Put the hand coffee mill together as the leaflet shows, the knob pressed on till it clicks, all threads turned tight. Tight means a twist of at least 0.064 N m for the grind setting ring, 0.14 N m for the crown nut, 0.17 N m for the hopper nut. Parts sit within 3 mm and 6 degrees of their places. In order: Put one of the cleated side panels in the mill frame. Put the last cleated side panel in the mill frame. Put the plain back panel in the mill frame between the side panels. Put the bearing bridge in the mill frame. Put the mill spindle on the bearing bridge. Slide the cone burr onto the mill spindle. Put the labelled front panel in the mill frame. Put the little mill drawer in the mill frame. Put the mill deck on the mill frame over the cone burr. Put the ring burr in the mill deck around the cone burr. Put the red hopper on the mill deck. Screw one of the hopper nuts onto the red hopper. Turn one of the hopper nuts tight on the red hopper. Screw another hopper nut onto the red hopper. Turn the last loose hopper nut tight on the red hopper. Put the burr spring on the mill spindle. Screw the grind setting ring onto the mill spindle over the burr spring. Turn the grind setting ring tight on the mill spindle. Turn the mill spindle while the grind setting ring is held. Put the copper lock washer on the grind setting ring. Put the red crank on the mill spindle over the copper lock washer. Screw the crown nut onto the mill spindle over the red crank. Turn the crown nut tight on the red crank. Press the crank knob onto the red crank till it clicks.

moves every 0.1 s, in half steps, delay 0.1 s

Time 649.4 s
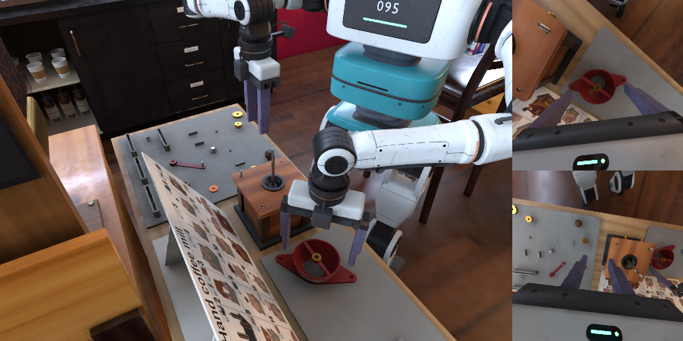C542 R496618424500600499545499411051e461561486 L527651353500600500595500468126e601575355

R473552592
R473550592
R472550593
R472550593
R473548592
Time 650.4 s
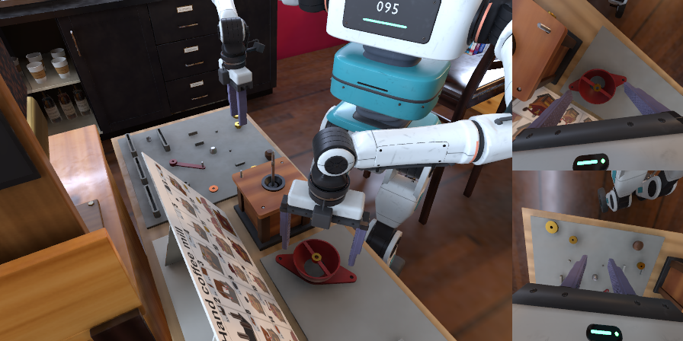C542 R481646475500600500545500411051e474563546 L527651353500600500595500468126e601576355

R489544587
R494540578
R498534550
R500528521
R499518507
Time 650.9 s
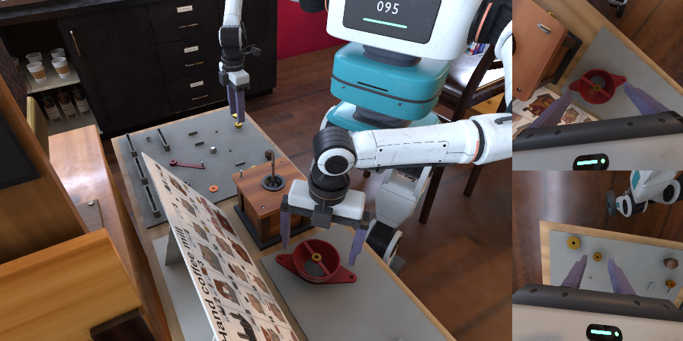C542 R479657494500600500545500411051e488555561 L527651353500600500595500468126e601576355

hold
hold
hold
L499510501
L500522503
L500532503
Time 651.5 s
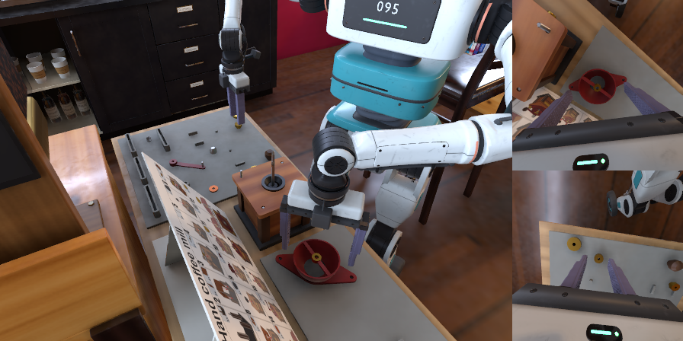C542 R479659495500600500545500411051e487555560 L527652353500600500595500468126e601576355

L500536500501500501500
L500530500
L500518500500500500500
L500508500
hold
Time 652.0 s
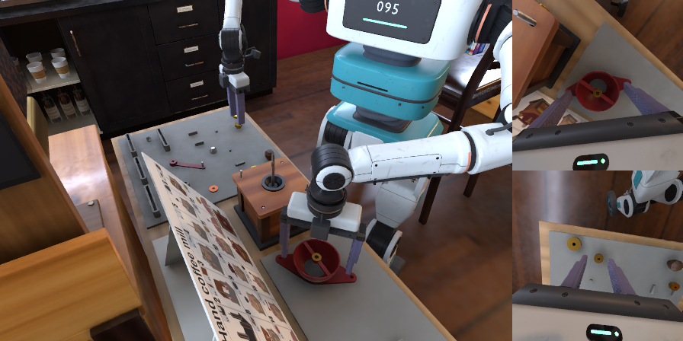C542 R479659495500600500545500411051e487555560 L527660354500600500595500468126e601580356

L500500500
L500500500500500500460
L500500500500500500460
L500500500500500500460
L500500500500500500460
L500500500500500500460
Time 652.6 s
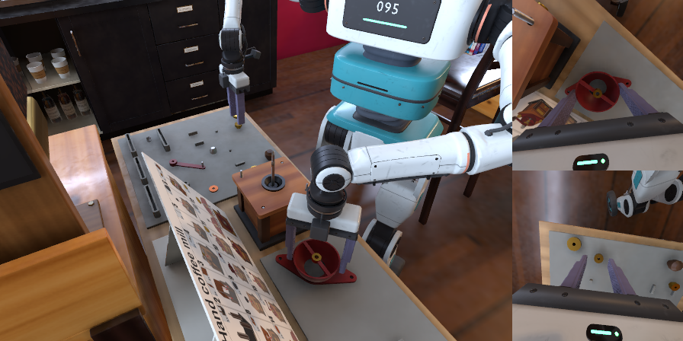C542 R479659495500600500545500411051e487555560 L527660354500600500595500468096e601580356

L500500500500500500490
L500500500500500500490
L500500500500500500490
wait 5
L500484500
L499466501
L495440506
L493416510
L492402515
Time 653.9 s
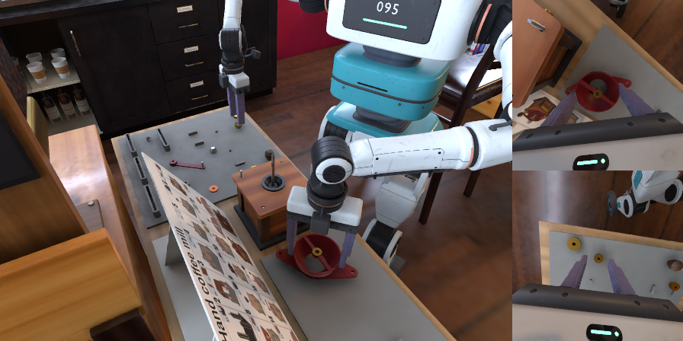C542 R479659495500600500545500411051e487555560 L526654354500600500595500468096e601577356

L490400517
L488400522
L484402526
L479410541
L473418554
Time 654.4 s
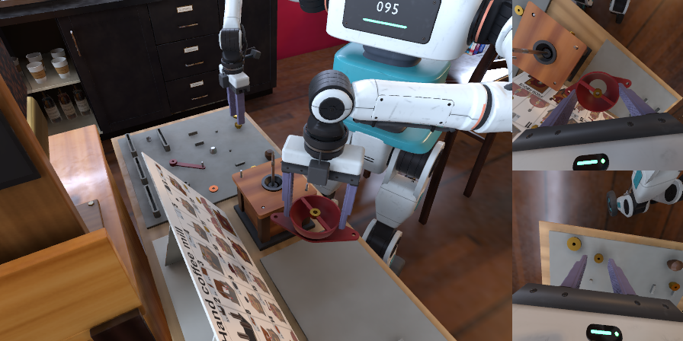C542 R479659495500600500545500411051e487555560 L523627360500600500595500468096e598564355

L467422560
L466424561
L465430565
L461440570
L458462578
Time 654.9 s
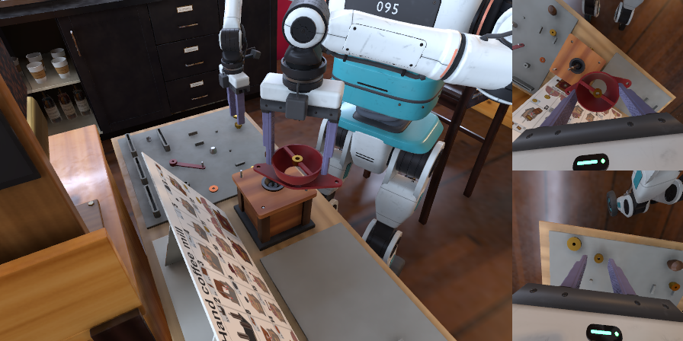C542 R479659495500600500545500411051e487555560 L515607376500600500595500468096e587554362

L457488580
L469524558
L484550529
L495550509
L499532501
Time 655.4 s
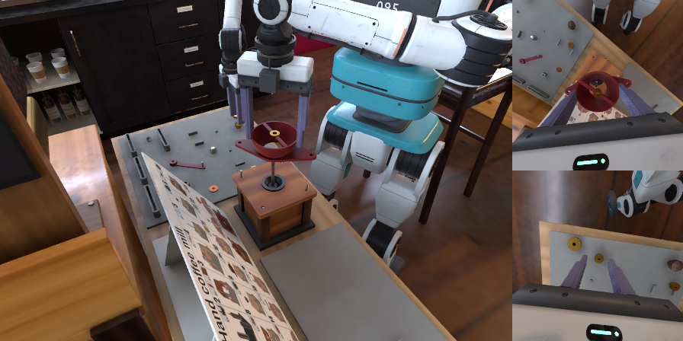C542 R479659495500600500545500411051e487555560 L505608393500600500595500468096e576553371

L500512500
hold
hold
L500506500
L499516501
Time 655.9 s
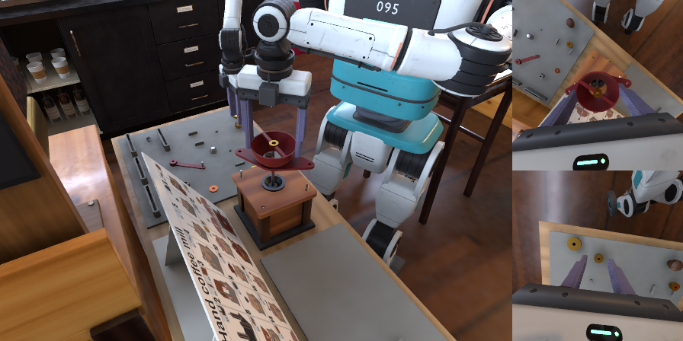C542 R479659495500600500545500411051e487555560 L505613393500600500595500468096e577556371

L499516501
L500510500500502500500
hold
hold
hold
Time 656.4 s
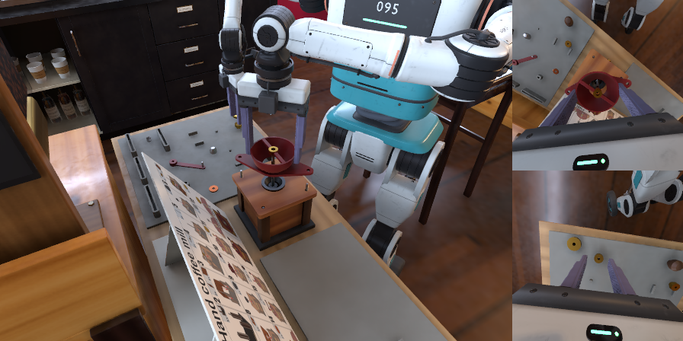C542 R479659495500600500545500411051e487555560 L505617393500600500595500467096e577558371

L500512503
L501528501
L503536500
L503534500
L501526501
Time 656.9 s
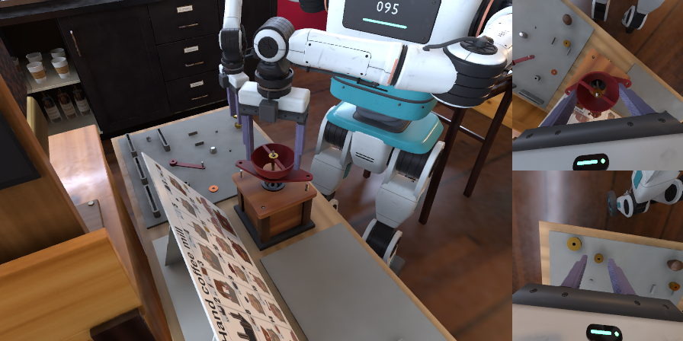C542 R479659495500600500545500411051e487555560 L505623393500600500595500467096e577561370

L499512501
L500502500
hold
hold
hold
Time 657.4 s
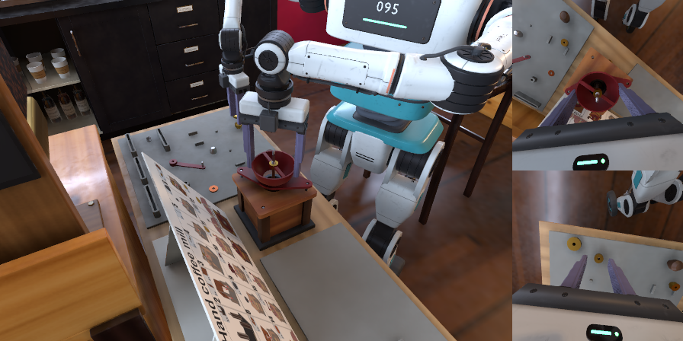C542 R479659495500600500545500411051e487555560 L505627393500600500595500467096e577563370

L500508500
L500518500
L500518500
L500510500
L501504501
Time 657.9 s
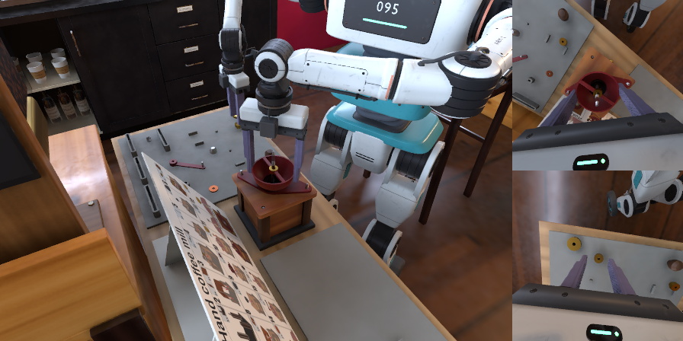C542 R479659495500600500545500411051e487555560 L505631393500600500595500467096e577565370

hold
hold
R503516497 L501504501500500500514
R504530496 L500500500
R503530497 L500488500
R500522500499500501460 L500468500
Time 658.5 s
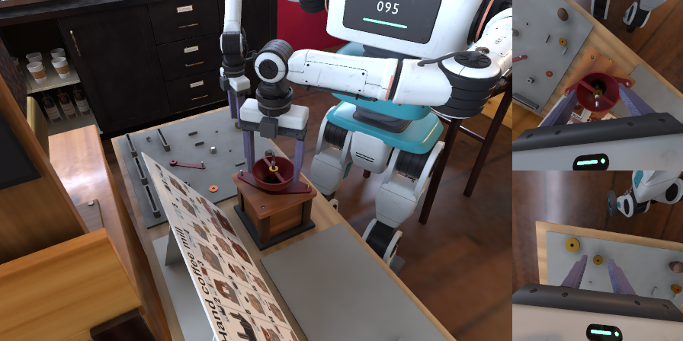C542 R480662494500600500545500411051e485556559 L505631393500600500595500467096e577565370

R501512501499500501460 L503442500501498501500
R500502500500500500460 L506432497502496504460
L512426492505488507460
R500500500500500500460 L521426486510482512460
L528450485514478518500
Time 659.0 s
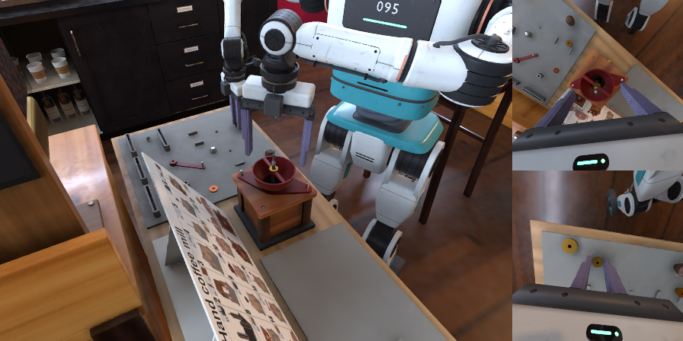C542 R480665494500600500545500411023e484557558 L507616392496600502596504472110e580558367

L530480482516474518460
L532496480518474516474
R500500500 L532498480519474517500
L532498483519474517500
L532500483521474516500
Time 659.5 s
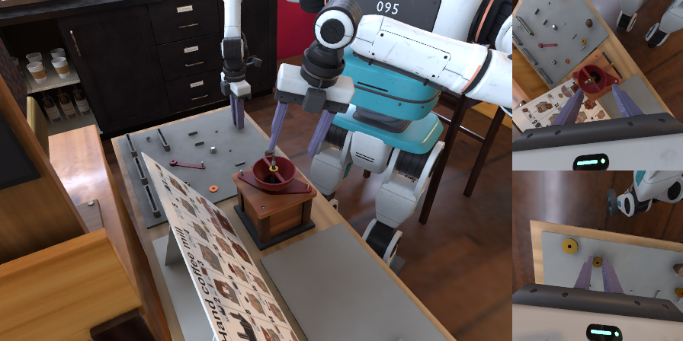C542 R480665494500600500545500411022e484557558 L515609387477596514597524497062e600561355

L532500480523476516500
L532500480523476516500
L532500480525476514500
L533498481526478513500
L533498481526478513500
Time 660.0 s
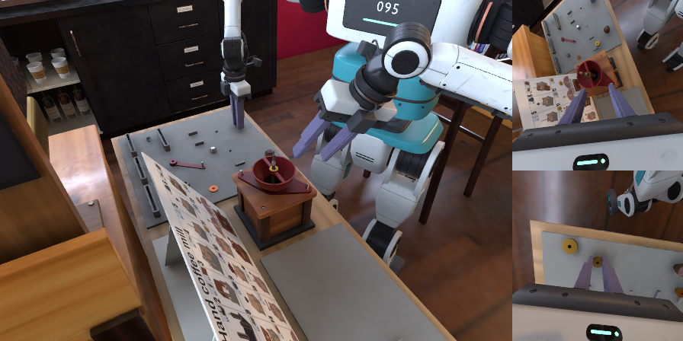C542 R480665494500600500545500411022e484557558 L524609382457587525589536527054e623570349

L532498480526478513500
L532498480526480513500
L533498481527480511500
L533496481530482511500
L532496480530482511500
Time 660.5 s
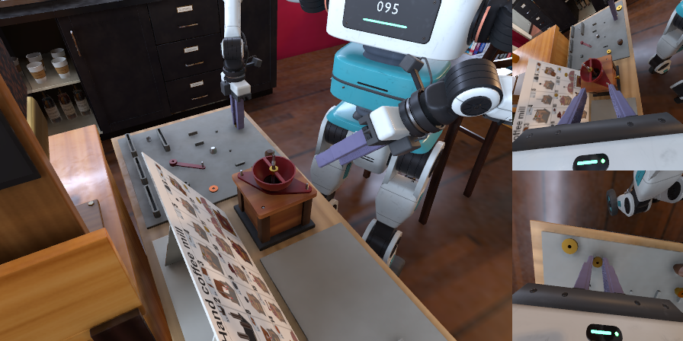C542 R480665494500600500545500411022e484557558 L533608376441573535576536554054e646577351

L532496480530482511500
L533496481532484510500
L534496480532486510500
L534496477533486511500
L533496479534488510500
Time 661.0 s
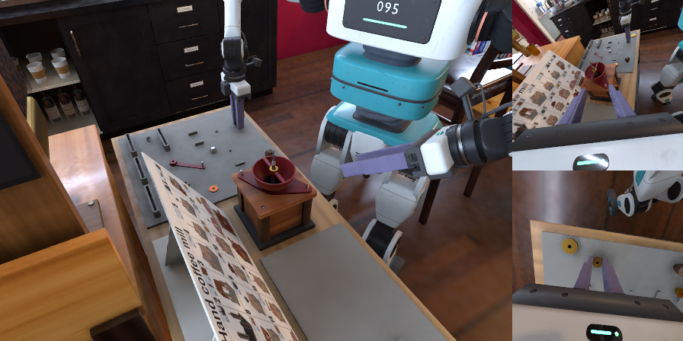C542 R480665494500600500545500411022e484557558 L542607371428554543563524574054e664579357

L534496480533488508500
L532496483530490508500
L528496485529492507500
L521498486520496505500
L512498490513498504500
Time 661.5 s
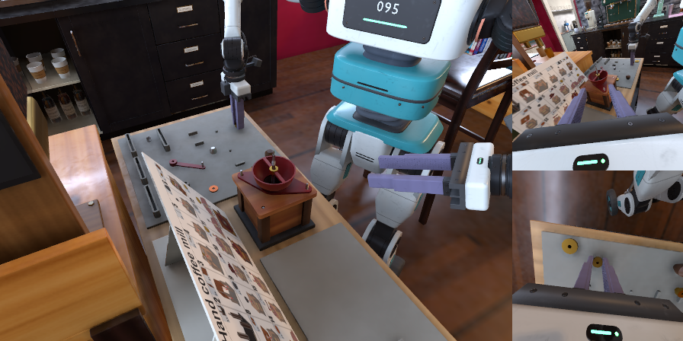C542 R480665494500600500545500411022e484557558 L551605366419533548553505585054e674579364

L506498497
hold
hold
R500484497
R501470490
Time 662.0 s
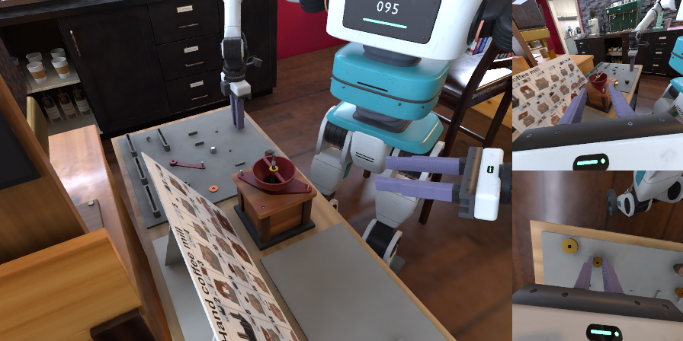C542 R480665494500600500545500411022e484557558 L553605364418529549552500586054e675580364

R503464464500494500500
R504464436500488500500
R506464416500486500500
R507464406500486500500
R507462403500486500500
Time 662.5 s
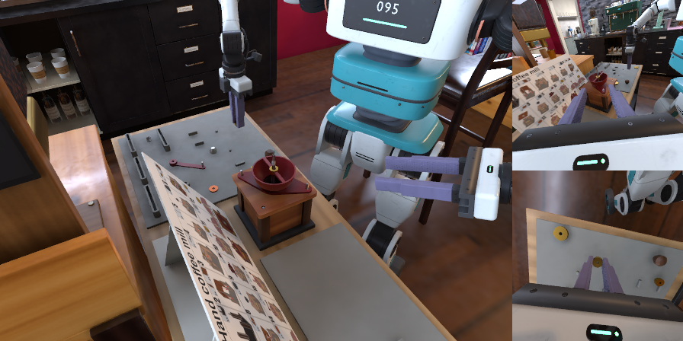C542 R481656482500600500551500414022e478561552 L553605364418529549552501585054e675580364

R507462403500484500500e445522409
R508464402500484500500
R505462402500486500500
R508464405500486500500
R507462403497484500500
